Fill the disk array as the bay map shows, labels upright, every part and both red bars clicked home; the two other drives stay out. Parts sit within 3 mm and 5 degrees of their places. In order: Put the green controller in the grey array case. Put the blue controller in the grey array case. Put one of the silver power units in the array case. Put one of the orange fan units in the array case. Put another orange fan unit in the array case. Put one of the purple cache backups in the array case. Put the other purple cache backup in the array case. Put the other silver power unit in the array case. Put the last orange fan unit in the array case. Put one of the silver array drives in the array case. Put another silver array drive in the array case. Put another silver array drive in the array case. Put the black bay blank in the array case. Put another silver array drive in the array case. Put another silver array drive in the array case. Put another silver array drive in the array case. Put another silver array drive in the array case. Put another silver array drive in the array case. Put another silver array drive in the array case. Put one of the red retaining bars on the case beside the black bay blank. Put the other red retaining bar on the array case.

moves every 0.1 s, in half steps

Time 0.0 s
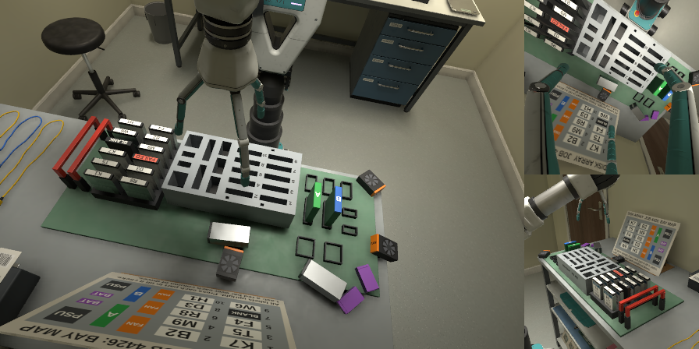C557 R494601333500600500599500483175t500404700i583548700m417548700e423541390

R504498502
R501504504t500506500i495497500m505497500
R495514508t500512500i490494500m510494500
R487538513t500512500i490494500m510494500
R476564518500502500500t500511500i491495500m509495500
R466590525t500511500i490495500m510495500
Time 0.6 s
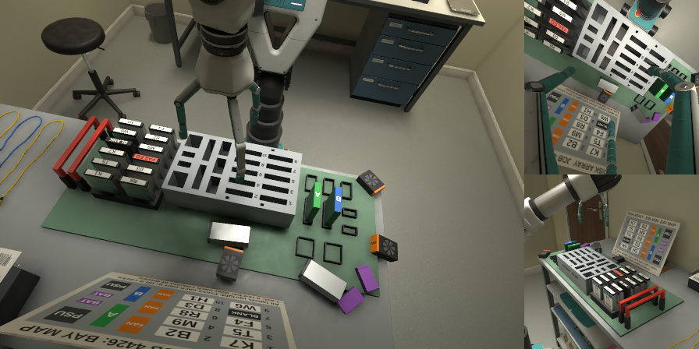C557 R492606335500600500599500483152t500418700i572541700m428541700e420544391

R458608530t500511500i490495500m510495500e442552521
R455614534500502500500t500511500i491495500m509495500
R457612533t500511500i491494500m509494500
R465594530498502501500t500511500i491494500m509494500
R474570522t500511500i490494500m510494500
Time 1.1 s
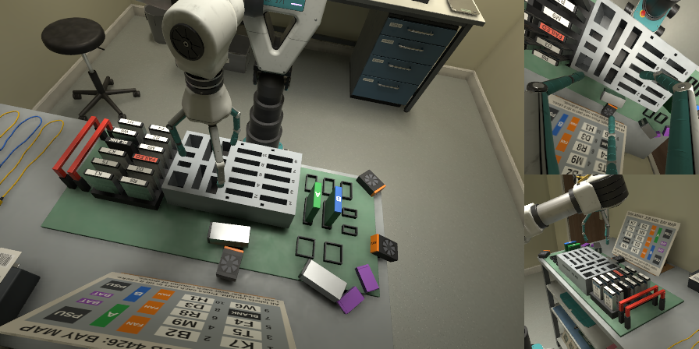C557 R483627340500600500598500482117t500436700i557533700m443533700e410554395

R485542514t500511500i490494500m510494500
R494522509t500511500i490494500m510494500
Rt500511500i490494500m510494500
Rt500512500i490494500m510494500
Rt500512500i490494500m510494500
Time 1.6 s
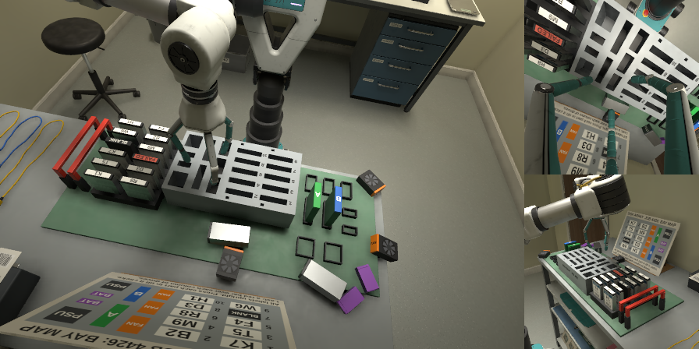C557 R481633342500600500598500482081t500454700i541523700m459523700e408557396

Rt500512500i489494500m511494500
Rt500512500i489494500m511494500
Rt500513500i489494500m511494500
Rt500506500i490495500m510495500
R504496502t500505500i495497500m505497500
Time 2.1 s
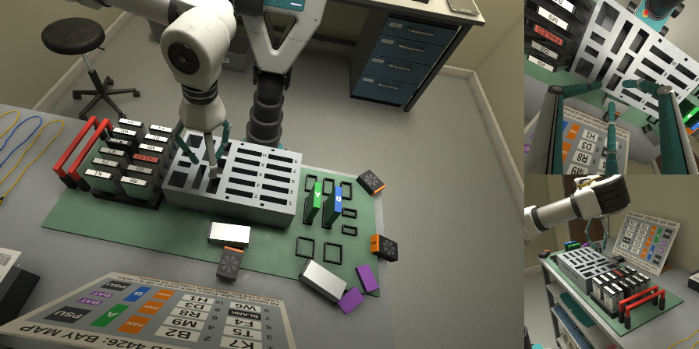C557 R481633342500600500598500482043t500473700i525514700m475514700e408557396

Rt500505499i495497499m505497499
Rt500514496i486492495m514492495
R504496502t500501500i499499500m501499500
Rt500496501
hold
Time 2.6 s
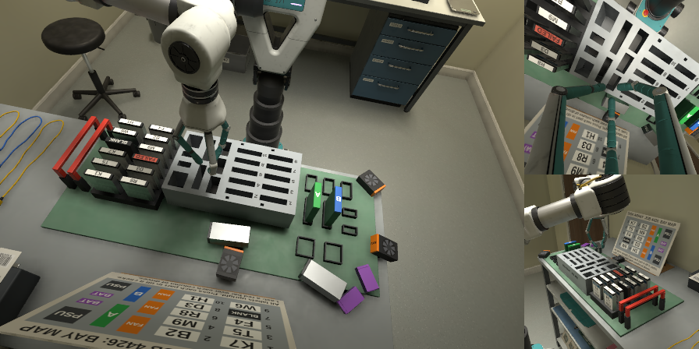C557 R481633342500600500598500482025t500480698i516509698m484509698e408557396

hold
Ri501501500m499501500 B500501500
B500507500
B499518500
B498531500
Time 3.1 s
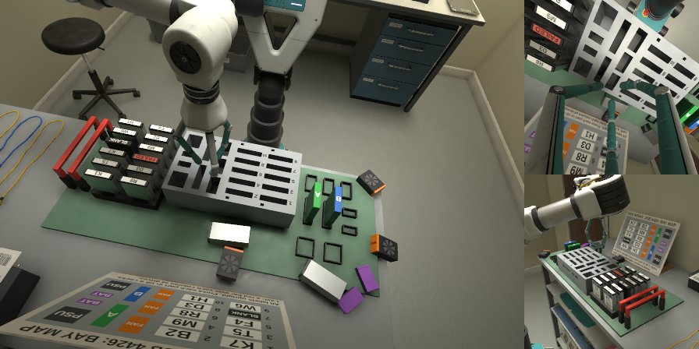C557 R483633342500600499598499481037t500475699i521512700m479512700e411557395

R514496500501500502500 B497544500
B497554499
B497560499
B497564500
B497566500
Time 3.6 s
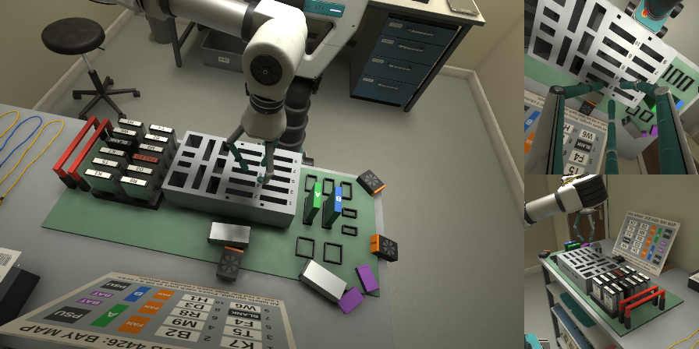C557 R513632338500600500598500481037t500475699i522512700m478512700e440556391

B497565499
B496562499
B496558500
B497551500
B498542500
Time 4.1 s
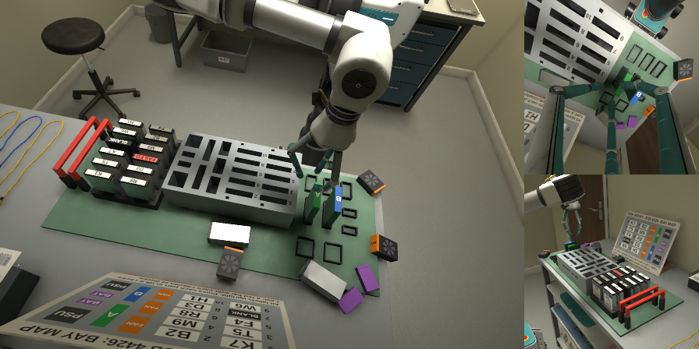C557 R545632335499600500598500481037t500475699i522513700m478513700e470557389

B499531500
B499518500
hold
hold
hold
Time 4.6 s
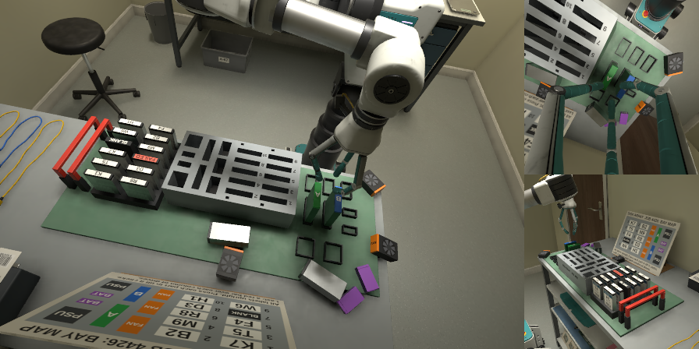C557 R553632334500600500598500481037t500475699i522513700m478513700e478557389

hold
hold
hold
R508504502 B500500500
R506514501
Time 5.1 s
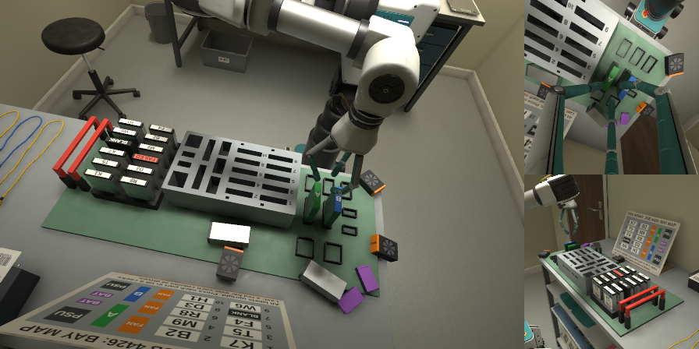C557 R552632334500600500598500481037t500475699i522513700m478513700e479557388

R501532502
R499548503
R501556502
R501554502
R502542503
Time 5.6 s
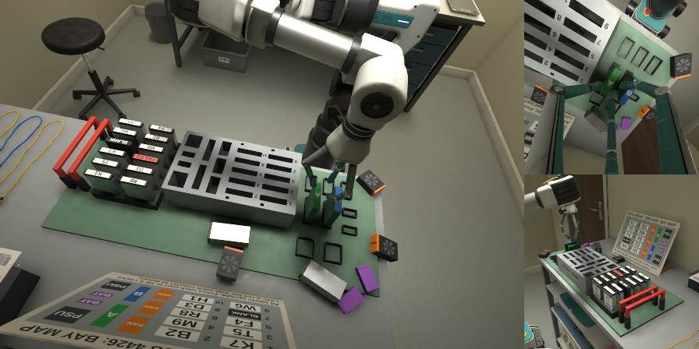C557 R552640334500600500598500481037t500475699i522513700m478513700e478562387

R504528502
R504514502
hold
hold
hold
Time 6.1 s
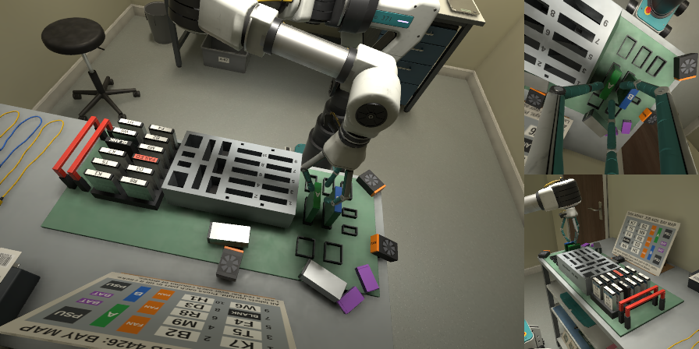C557 R552645334500600500598500481037t500475699i522513700m478513700e478564386

hold
R504514502
R506530501e501514494
R507540503e501514494
R506540501t500503500i498498500m502498500e498516497
R504528502t500508500i493496500m507496500
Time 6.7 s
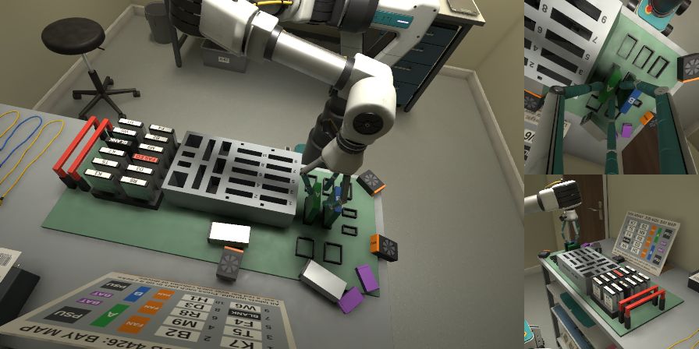C557 R552650334500600500598500481036t500476699i521512700m479512700e478565386

R502518503t500503499i495497499m505497499
Rt500514496i482490494m518490494
R503502501t500500501i497498500m503498500
Rt500498501i503501501m502498501
Rt500508497i495494498m506494498
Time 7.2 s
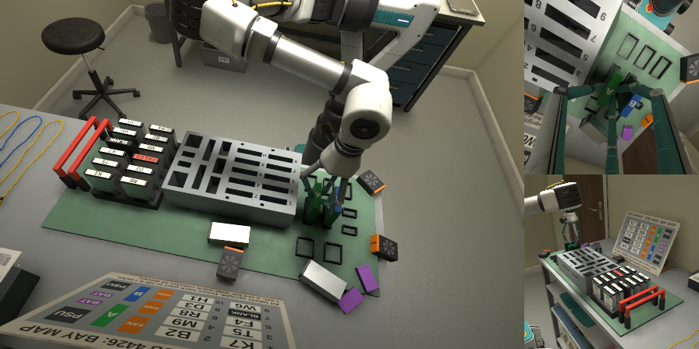C557 R552653334500600500598500481021t500480700i512509699m488508699e478566385

Rt500522491i476485488m524485488
Rt500533485i461477478m537477478
Rt500532486i468478481m531477480
R504494502t500533487i473477484m527476483
R504484502i474476484
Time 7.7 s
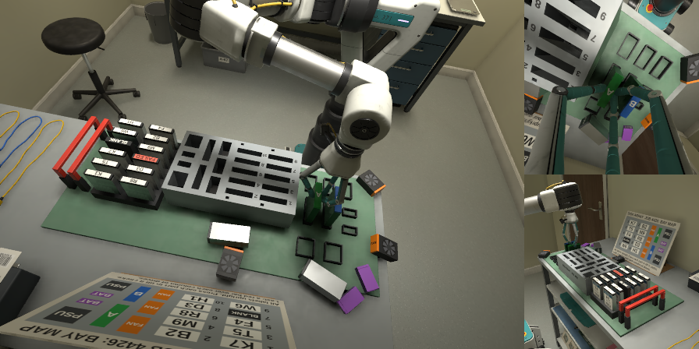C557 R552653334500600500598500481010t500483697i504508696m496508696e478566385

R504468502t500532488i474475484m526475483
R501438502
R498410501t500532487i475474484m525474483
R491384504
R477370505e489448534
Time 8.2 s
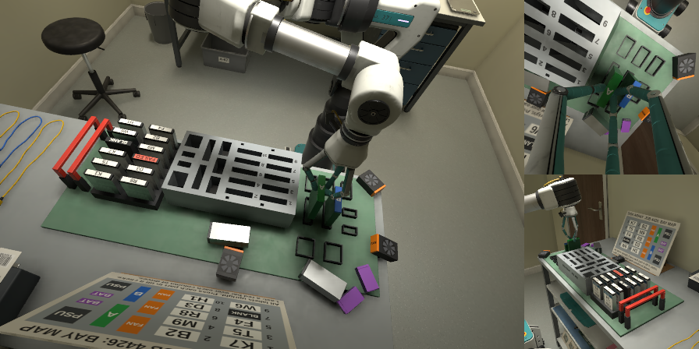C557 R552641334500600500598500481009t500482698i504506696m496506696e478562387

R454370511i476475484m524474483e477450549
R431378514e466460561
R404402517i477474484e453476574
R384426520i478474484m523473483
R369454523
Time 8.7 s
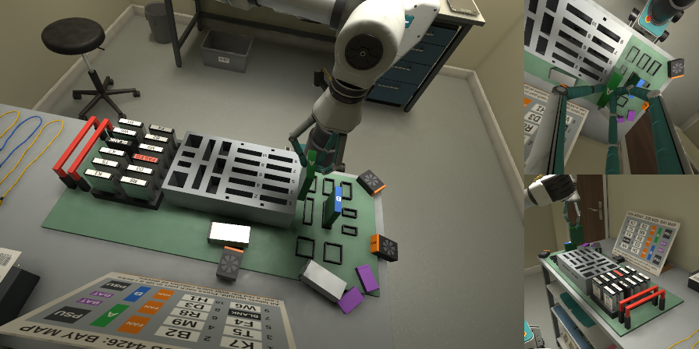C557 R538620336500600500598500481009t500482698i504506696m496506696e471554399

R362472523t500534486i479474485m522473484
R358486523
R358492523e446538585
R358496523i480474486m521473485e454534583
R358496523e458534582
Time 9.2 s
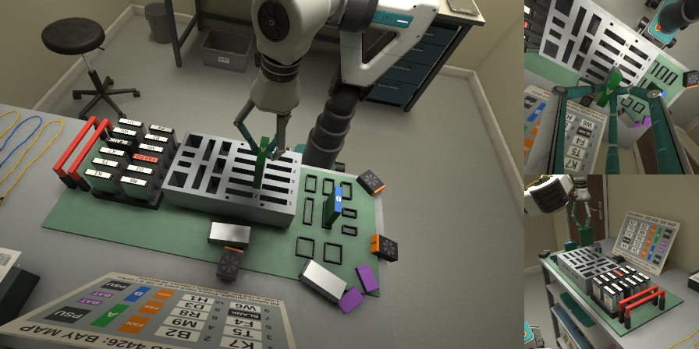C557 R510617340501600500598499481009t500482698i504506696m496506696e460561415

R358496523e464536576
R359498522i481473486m520472485e469534570
R367502522
R378508522i482473486m519472485
R408520517
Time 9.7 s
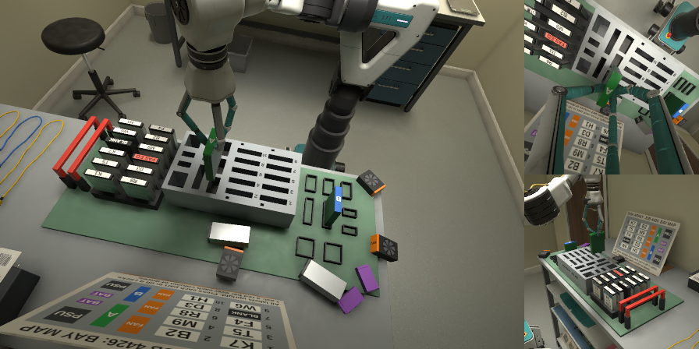C557 R483617344501600500598499481009t500481698i505505696m497505696e454567429

R441532512i483473487m517472486
R471532507
R489524505
R499512503
Rt500536485i485473487m516472486
